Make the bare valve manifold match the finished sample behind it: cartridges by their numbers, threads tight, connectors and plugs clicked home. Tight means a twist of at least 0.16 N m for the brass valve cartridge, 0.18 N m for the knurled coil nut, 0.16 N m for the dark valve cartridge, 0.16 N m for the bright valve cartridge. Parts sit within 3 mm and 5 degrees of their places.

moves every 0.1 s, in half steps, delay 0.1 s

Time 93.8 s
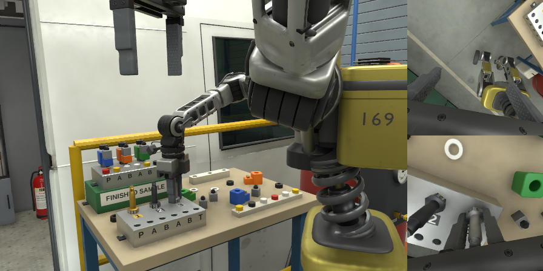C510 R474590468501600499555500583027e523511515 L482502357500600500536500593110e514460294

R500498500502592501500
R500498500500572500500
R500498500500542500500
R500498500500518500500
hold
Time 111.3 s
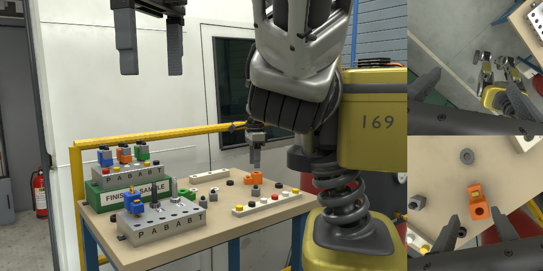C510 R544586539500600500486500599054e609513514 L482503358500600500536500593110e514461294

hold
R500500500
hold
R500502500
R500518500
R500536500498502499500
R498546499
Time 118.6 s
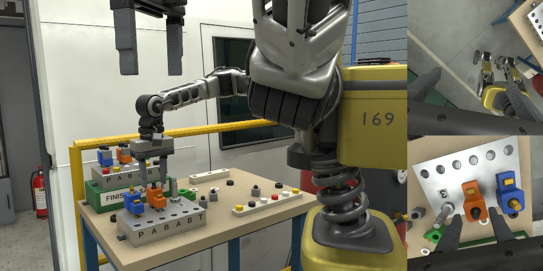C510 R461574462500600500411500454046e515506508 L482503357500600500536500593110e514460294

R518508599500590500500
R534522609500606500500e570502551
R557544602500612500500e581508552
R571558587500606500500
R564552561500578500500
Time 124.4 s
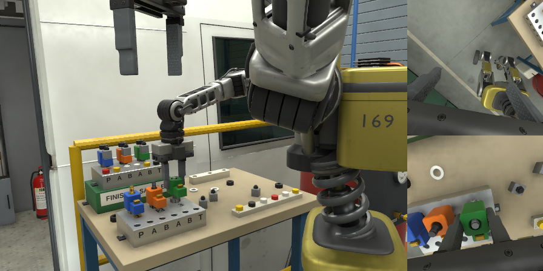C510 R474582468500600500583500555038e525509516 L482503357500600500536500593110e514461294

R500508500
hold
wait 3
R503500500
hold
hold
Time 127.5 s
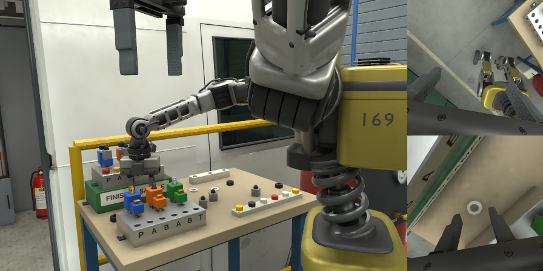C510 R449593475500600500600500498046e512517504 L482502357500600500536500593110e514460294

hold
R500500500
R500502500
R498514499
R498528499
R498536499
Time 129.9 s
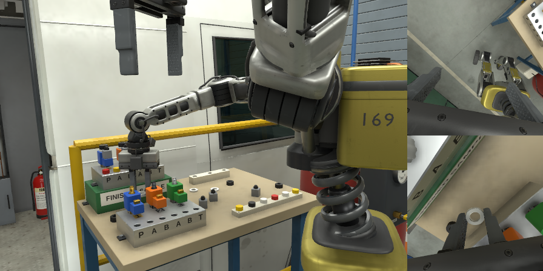C510 R448582471500600500600500498029e510510503 L482502358500600500536500593110e514460294

R496428389e463456453
R498458409e467470455
R498484445500500500500e480490471
R499498476
hold
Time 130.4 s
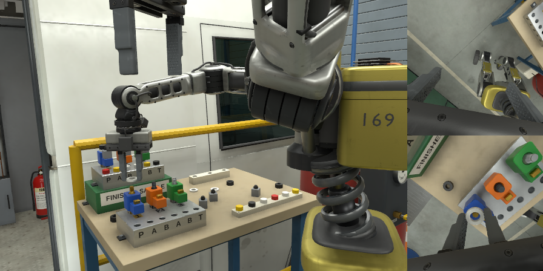C510 R448569450500600500600500498029e504504494 L482503357500600500536500593110e514460294

hold
hold
R500514500
R500526500
R500530500
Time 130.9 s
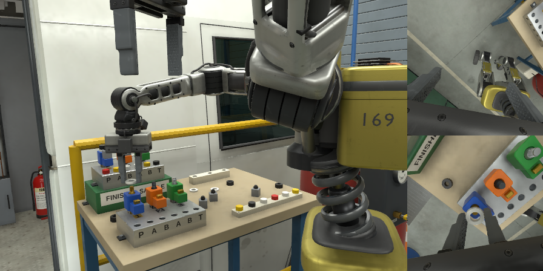C510 R448572450500600500600500499029e504506494 L482503357500600500536500593110e514460294

R500528500
R500524500
R500518500
R500510500
hold
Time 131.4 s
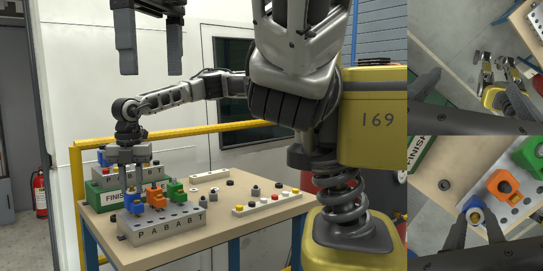C510 R448577450500600500600500499029e503508494 L482502357500600500536500593110e514460294

hold
R500502500500500500510
R500502500500500500508
hold
hold
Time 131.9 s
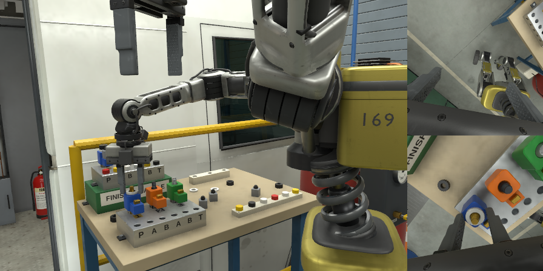C510 R448578450500600500600500499037e503508494 L482503357500600500536500593110e514460294

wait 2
R500490500
R500478500
R502468504
R507466513500500500508
R522478543
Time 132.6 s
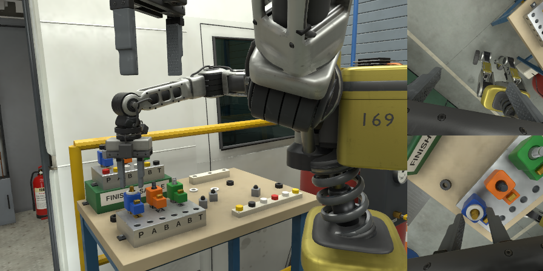C510 R449571452500600500600500499045e504505495 L482503357500600500536500593110e514460294

R538492574
R551500597
R556500606
R559500609
R559502609
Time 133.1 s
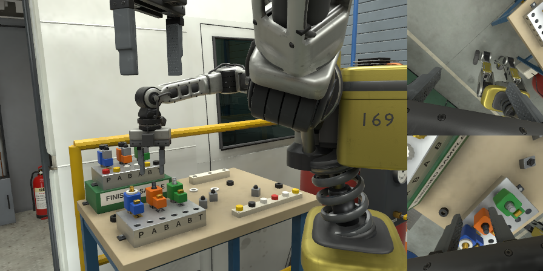C510 R462571476500600500600500499045e522504514 L482503357500600500536500593110e514460294

R558512610
R558526610
R559552609e576512533
R558572607e570518528
R556580606
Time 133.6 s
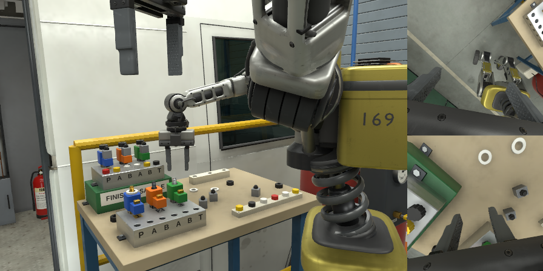C510 R477581505500600500600500499045e544508525 L482503357500600500536500593110e514460294

R552576598
R538554571
R520532542
R508512516
R502504504
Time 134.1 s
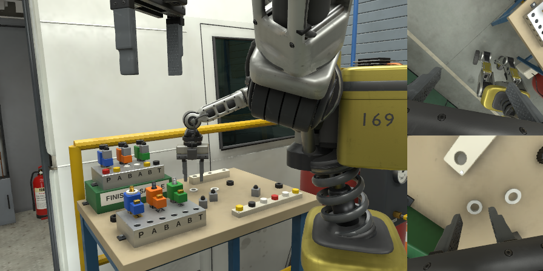C510 R486593522500600500600500499045e553512527 L482503357500600500536500593110e514460294

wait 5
R498498499
hold
hold
hold
R498516499
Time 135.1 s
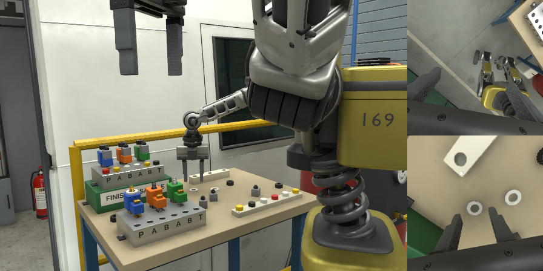C510 R486593522500600500600500499045e553512527 L482503357500600500536500593110e514460294

R498530499
R500536497
R500534497
R500526500
R500516500
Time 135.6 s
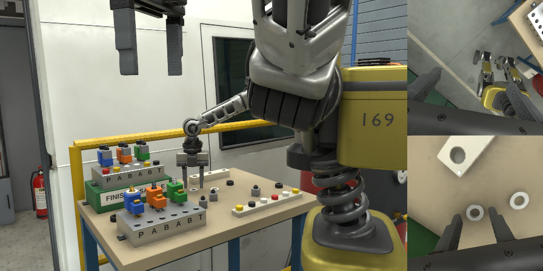C510 R485601521500600500600500499045e550515526 L482503357500600500536500593110e514460294

hold
hold
R500500500500500500460
R500500500500500500460
R500500500500500500466
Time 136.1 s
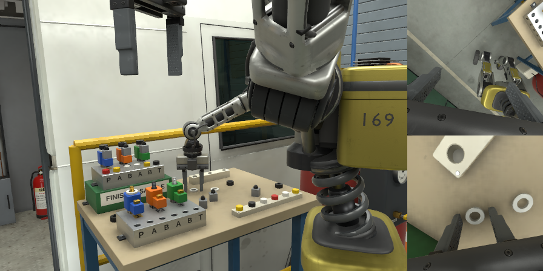C510 R485602521500600500600500499030e550516526 L482503357500600500536500593110e514460294

hold
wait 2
R500488500
R498470496
R490440477
R482416452
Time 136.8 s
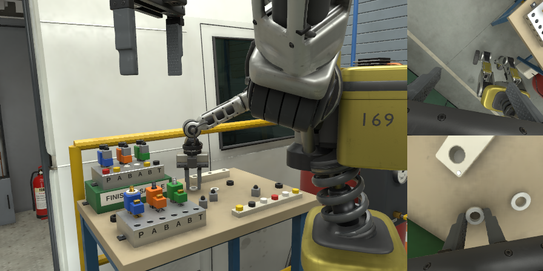C510 R485598520500600500600500499029e551514526 L482503358500600500536500593110e514460294

R468404418e473464496
R456404391e447462486
R451410379e434464480
R452426374
R453456376
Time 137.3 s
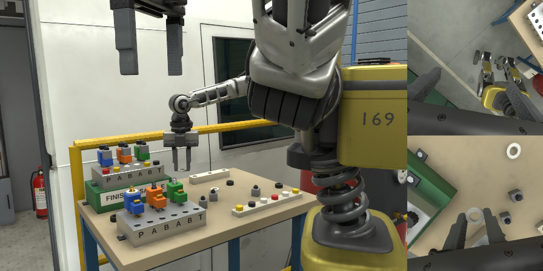C510 R475573495500600500600500499029e538504522 L482503357500600500536500593110e514460294

R452482377
R452496380
R455500387
R467502417e441498453
R480500451e467496471
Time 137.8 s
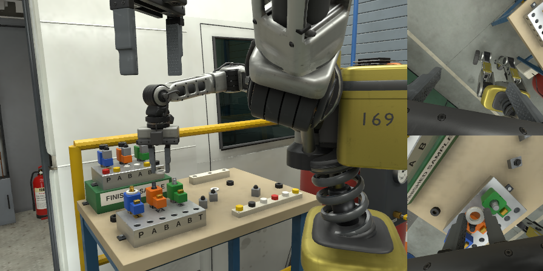C510 R463569463500600500600500499029e516504508 L482503357500600500536500593110e514460294

R492500478e486496486
hold
hold
hold
hold
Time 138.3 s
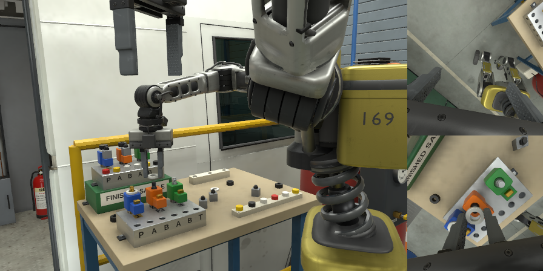C510 R461569459500600500600500499029e514503507 L482502357500600500536500593110e514460294

hold
hold
R500502503
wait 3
R500510500
R500522497
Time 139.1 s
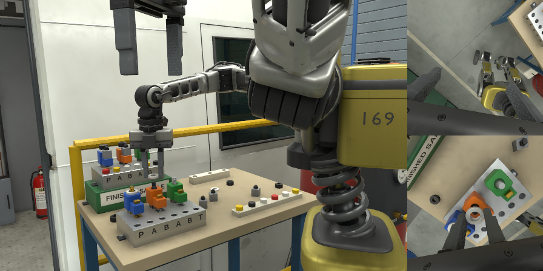C510 R461570459500600500600500499029e514504507 L482503357500600500536500593110e514460294

R500530497
R500530500
R500524500
R500518500
hold
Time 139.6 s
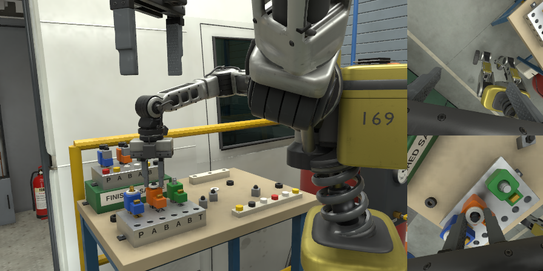C510 R461577459500600500600500499029e513507506 L482503357500600500536500593110e514460294

hold
hold
R500500500500500500510
R500500500500500500508
hold
hold
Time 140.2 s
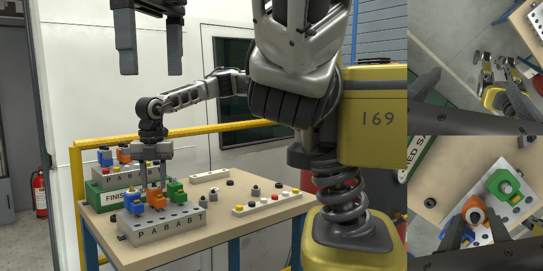C510 R461577459500600500600500499037e513507506 L482503357500600500536500593110e514460294

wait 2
R500490500
R500478503
R505468517
R513468536500500500508
R525480571
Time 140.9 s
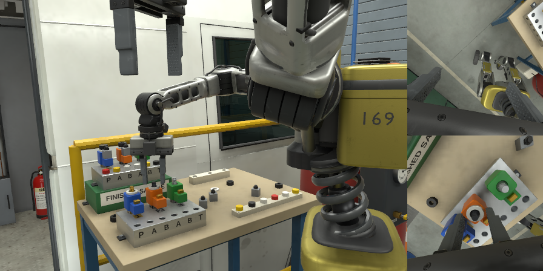C510 R462572461500600500600500499042e516504509 L482503357500600500536500593110e514460294

R540494604
R552500618
R560502617
R567508612
R572518609e602502536
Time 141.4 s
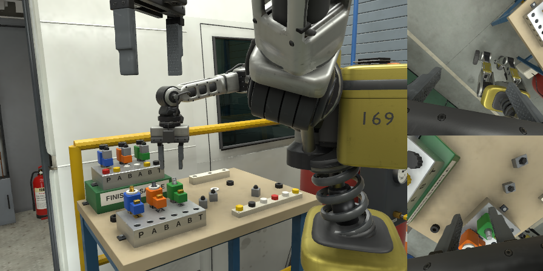C510 R474571489500600500600500499045e541505524 L482503357500600500536500593110e514460294

R579542606
R584568600
R590584592501500498500
R589582584
R568562562
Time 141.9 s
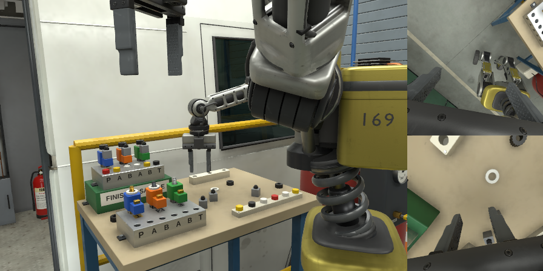C510 R497586516500600500600500499045e567510528 L482502358500600500536500593110e514460294

R543538537
R519516515
hold
hold
hold
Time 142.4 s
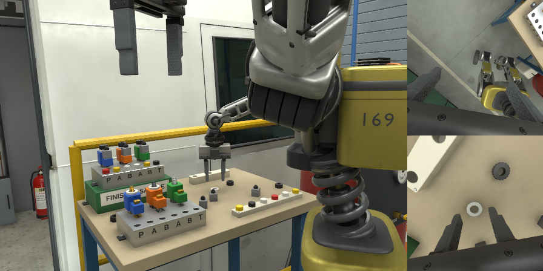C510 R505594523500600500600500499045e571511528 L482503357500600500536500593110e514460294

hold
hold
R498498499
hold
R498500499
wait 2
R498514499
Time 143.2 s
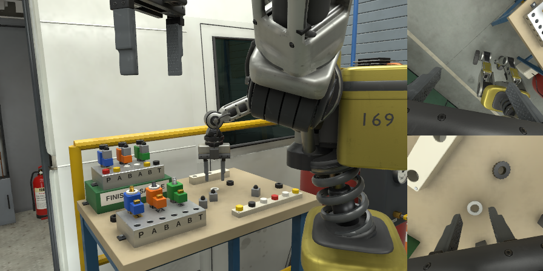C510 R504593523500600500600500499045e571511528 L482503357500600500536500593110e514460294

R500530497
R500536497
R498534499
R500526500
R500514500
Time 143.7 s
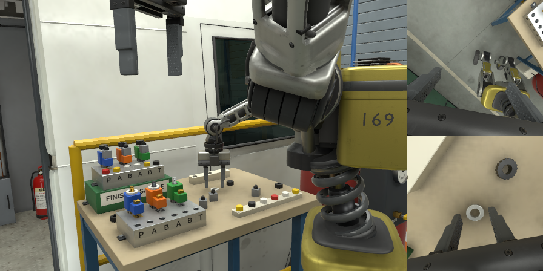C510 R504601522500600500600500499045e568513528 L482503357500600500536500593110e514460294

R499506502
hold
R500500500
R501498498500500500460
R500498500500500500460
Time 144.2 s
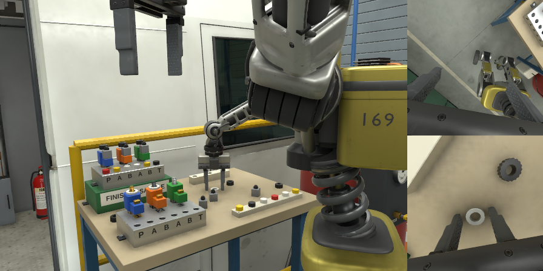C510 R504602522500600500600500499045e568514528 L482503357500600500536500593110e514460294

R500500500500500500460
hold
hold
R500500500
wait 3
R500490500
R498474496
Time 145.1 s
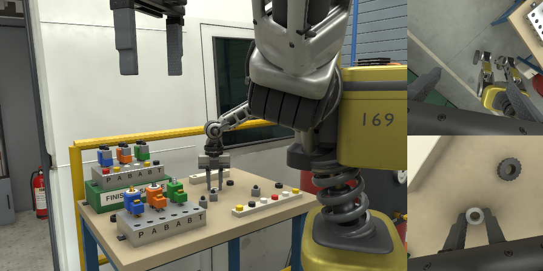C510 R504601522500600500600500499029e568513528 L482503357500600500536500593110e514460294

R489446481e506478502
R479422463
R461408433
R448408405
R441412391
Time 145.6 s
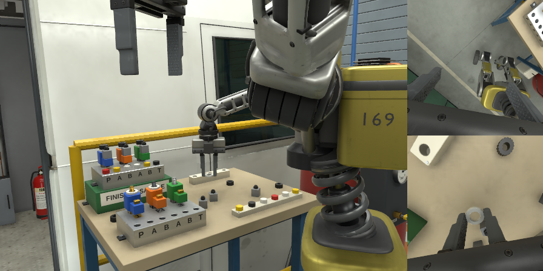C510 R496581508500600500600500499029e563508528 L482502357500600500536500593110e514460294

R441420389
R439448387
R439476390e394480472
R440494393
R445496399
